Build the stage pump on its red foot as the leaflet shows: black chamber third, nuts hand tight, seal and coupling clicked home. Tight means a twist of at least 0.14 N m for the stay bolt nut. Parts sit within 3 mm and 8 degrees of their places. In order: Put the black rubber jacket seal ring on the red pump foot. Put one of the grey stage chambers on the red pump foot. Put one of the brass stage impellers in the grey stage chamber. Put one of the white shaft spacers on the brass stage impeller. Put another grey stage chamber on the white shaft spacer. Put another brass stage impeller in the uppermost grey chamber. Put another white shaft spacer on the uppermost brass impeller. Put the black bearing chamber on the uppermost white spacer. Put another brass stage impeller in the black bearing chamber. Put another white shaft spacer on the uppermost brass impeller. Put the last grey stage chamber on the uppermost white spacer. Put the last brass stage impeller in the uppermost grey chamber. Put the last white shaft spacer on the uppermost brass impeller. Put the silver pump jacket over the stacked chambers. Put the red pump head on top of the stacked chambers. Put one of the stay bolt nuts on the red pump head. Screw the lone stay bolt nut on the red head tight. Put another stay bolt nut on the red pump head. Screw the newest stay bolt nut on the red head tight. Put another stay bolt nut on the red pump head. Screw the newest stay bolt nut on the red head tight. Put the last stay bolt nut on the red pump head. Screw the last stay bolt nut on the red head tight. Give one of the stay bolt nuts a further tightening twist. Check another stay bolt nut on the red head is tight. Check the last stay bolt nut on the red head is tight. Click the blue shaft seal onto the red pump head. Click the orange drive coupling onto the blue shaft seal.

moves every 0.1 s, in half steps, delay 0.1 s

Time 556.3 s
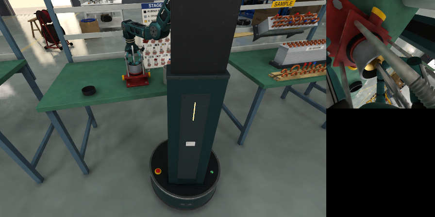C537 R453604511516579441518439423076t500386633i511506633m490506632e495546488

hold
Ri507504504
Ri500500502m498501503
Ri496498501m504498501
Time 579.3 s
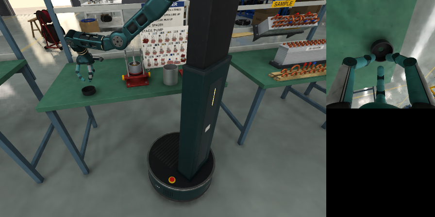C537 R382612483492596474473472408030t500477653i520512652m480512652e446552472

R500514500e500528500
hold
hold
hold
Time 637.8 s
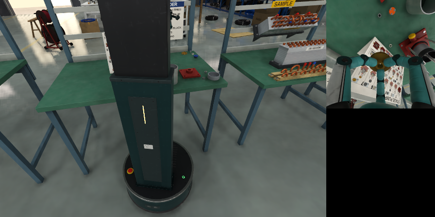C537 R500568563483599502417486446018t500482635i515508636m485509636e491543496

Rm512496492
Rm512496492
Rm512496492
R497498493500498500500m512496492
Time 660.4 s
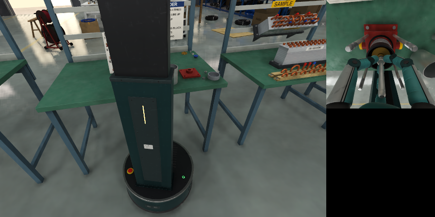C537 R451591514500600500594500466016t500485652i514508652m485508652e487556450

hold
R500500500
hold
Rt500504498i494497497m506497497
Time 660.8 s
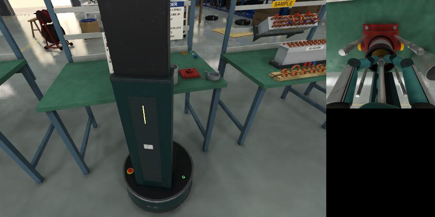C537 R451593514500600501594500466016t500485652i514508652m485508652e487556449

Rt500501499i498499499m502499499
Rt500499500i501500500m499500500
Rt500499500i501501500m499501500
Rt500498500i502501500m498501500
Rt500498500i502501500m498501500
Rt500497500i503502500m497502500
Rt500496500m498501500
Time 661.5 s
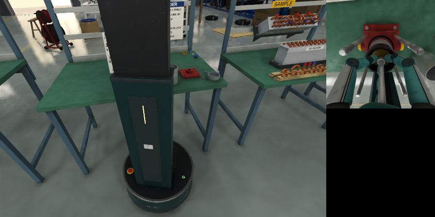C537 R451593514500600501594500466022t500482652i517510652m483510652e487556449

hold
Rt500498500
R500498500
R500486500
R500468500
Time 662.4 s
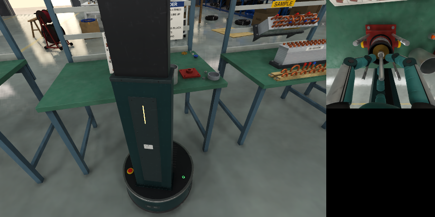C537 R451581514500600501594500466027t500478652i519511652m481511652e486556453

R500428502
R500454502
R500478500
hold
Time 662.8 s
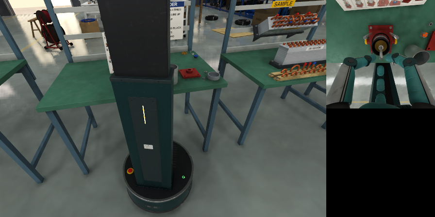C537 R451566514500600501594500466027t500478652i519511652m481511652e482555464

hold
hold
R513496505502504502500t500499500i501501500m499501500
R529494510504508503500
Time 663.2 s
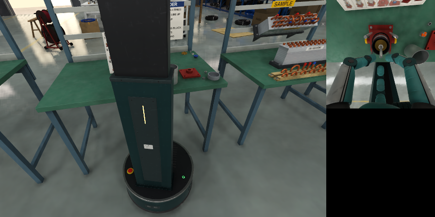C537 R451565514500600501594500466027t500478652i519511652m481511652e482555465

R563502512506514499500t500499500
R595514512509516496500
R616530510508514491500
R623542505506508489500
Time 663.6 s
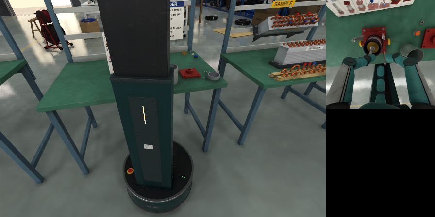C537 R464565517500600505591502458029t500477652i520512652m480511652e485556461

R624552503505502487500
R622558503505498485500
R622558503505496485500
R622560499505494485500
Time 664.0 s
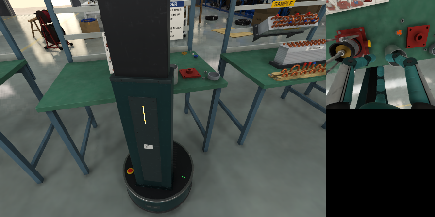C537 R490575517508599509590496456030t500477652i520512652m480512652e488556453

R623560497503494484500
R623560497503492486500
R622560499503490486500
R622560499503490486500
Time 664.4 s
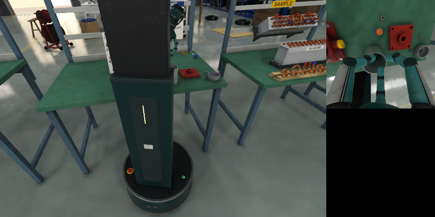C537 R515588517516598512591490459030t500477652i520512652m480512652e489556453

R621560497501484484500
R621558495499478485500
R622556493495470485500
R623556493490460486500
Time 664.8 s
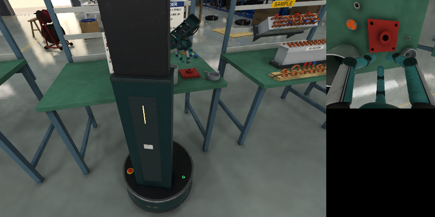C537 R541600515524596515593482470030t500477652i520512652m480512652e496555458

R626552491486446487500
R624546491482436486500
R608536488480432488500
R586526488477434492500
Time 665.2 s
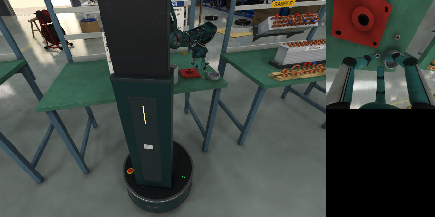C537 R567612513527595516596472507030t500477652i520512652m480512652e514550468

R557518488482450497500
R530512493488468498500
R511506498492484499500
hold
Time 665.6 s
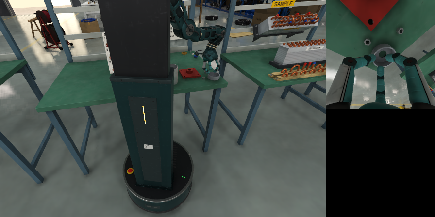C537 R580616510524596514586472544030t500477652i520512652m480512652e527542475

R500500500
R500500500
R500502500
R500514498
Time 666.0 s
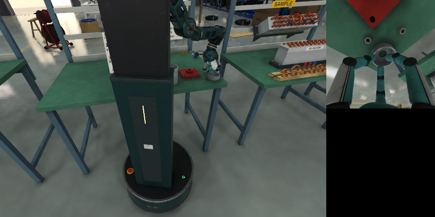C537 R581616510524596513584473546030t500477652i520512652m480512652e528541476

R501528496
R501536496
R500534498502500498500
R500528498
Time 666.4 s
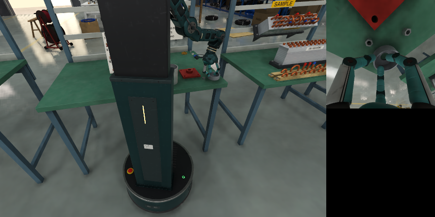C537 R581622510524596513584473546030t500477652i520512652m480512652e529540477

R498522498
R500512500
hold
hold
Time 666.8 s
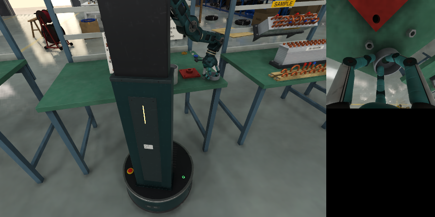C537 R581626510524596514584472546029t500477652i520511652m481511652e531539478

Rt500502500i498499500m501499500
Rt500505500i496498500m503498500
Rt500499500
Rt500499500i496498500m503498501
Rt500498500i496498501m503498501
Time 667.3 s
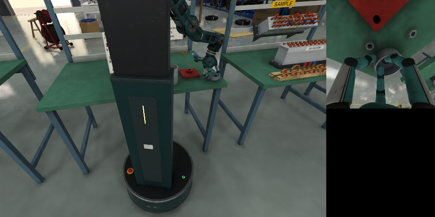C537 R581626509524596514584472546023t500478652i516509652m483510652e531539478

Ri496498500m504498500
Ri495497500m505497500
Ri495497500m505497500
Ri495497500m505497500
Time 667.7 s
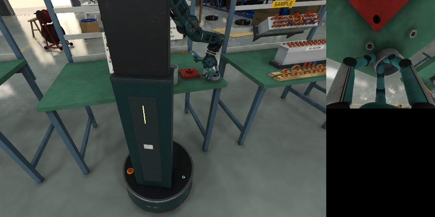C537 R581626509524596514584472546017t500477653i511507653m488507653e531539478

Ri495497500m505497500
Ri495497500m505497500
Rt500501500i498499499m502499499
Rt500509497i490494493m510494493
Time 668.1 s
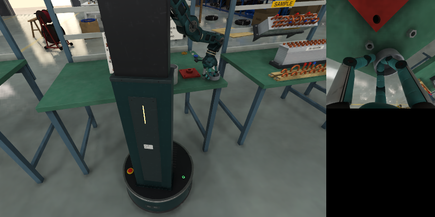C537 R581626510524596514584472546010t500477652i507504654m492504654e531539478

Rt500502500i497498499m504498499
Rt500504501
Rt500502501
Rt500505500
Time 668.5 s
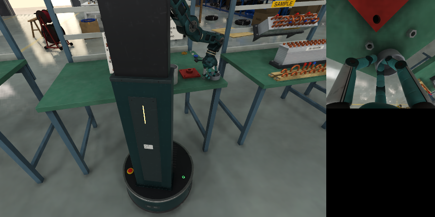C537 R581626510524596514584472546006t500482653i507504654m493504654e531539478

Rt500506500
Rt500507497i489494493m511493493
Rt500513493i480488486m520488486
Rt500518489i474485479m526485479
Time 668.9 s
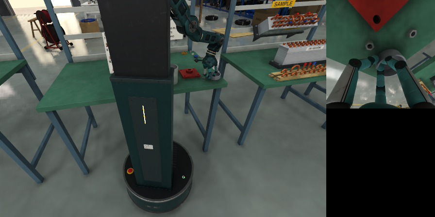C537 R581626509524596514584472546002t500486652i506503653m494504653e531539478

Rt500516490
Rt500516491i474485480m526485480
Rt500516491
hold
R500498500
R500488500
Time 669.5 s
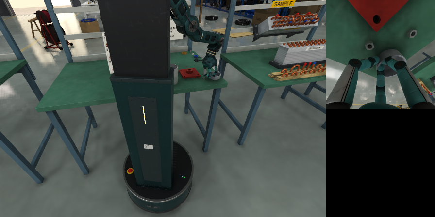C537 R581626510524596514584472546000t500488651i505503653m495503653e531539478

R500474500
R498466500
R498464500
R500476500
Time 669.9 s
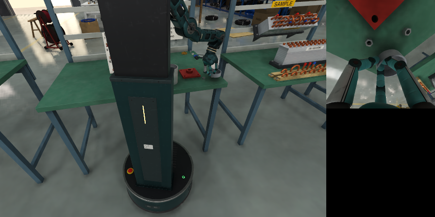C537 R581621509524596514584472546000t500488651i505503653m495503653e529541476

hold
hold
hold
R500498500
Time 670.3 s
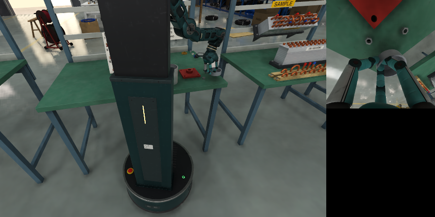C537 R581619509524596514584472546000t500488651i505503653m495503653e528541476

R500490500e500490500
R498476500e500474502
R500464500e502462502
R500466500e500464502
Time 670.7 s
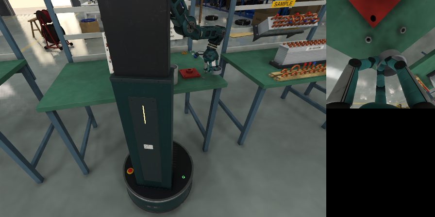C537 R581615510524596514584472546000t500488651i505503653m495503653e528539476

R500478500e502478500
hold
hold
R498500500498498500500
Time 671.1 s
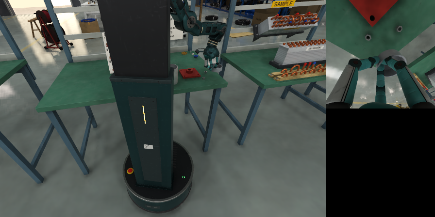C537 R581612509524596514584472546000t500488651i505503653m495503653e528534476

R492498500496490497500
R483494503496476497500
R471492505493458495500
R460488507490442490500
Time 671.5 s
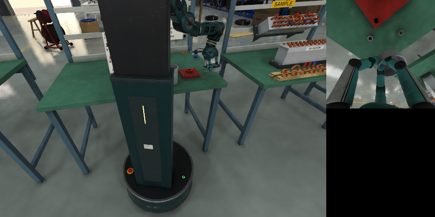C537 R579611510524596514578472557000t500488651i505503653m495503653e526535476

R452486507488434490500
R450484507488434490500
R448484508486434489500
R446482508486434489500
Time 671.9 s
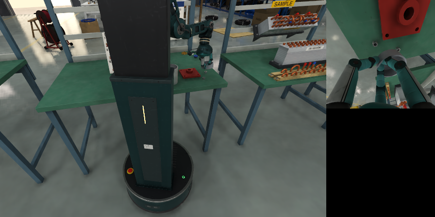C537 R569608512523596517541474588000t500488651i505503653m495503653e515541474

R444478508485434491500
R440474507485434491500
R435472508485434491500
R431468507485432493500
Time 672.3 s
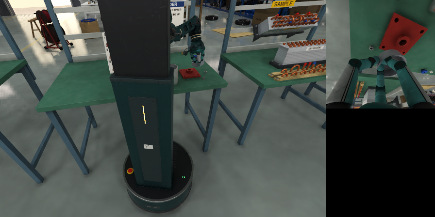C537 R556603513521596518493483598000t500488651i505503653m495503653e503545470

R429464509483432495500
R425462508482434497500
R423462510484434497500
R421460509484432499500
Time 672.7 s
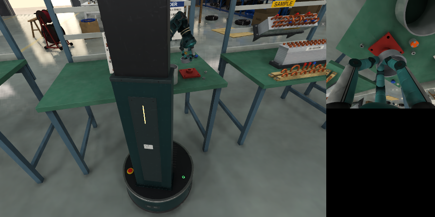C537 R541595515517597515446496584000t500488651i505503653m495503653e494548464

R421458507484432499500
R421456507485432501500
R419456509485432501500
R421458509485432501500
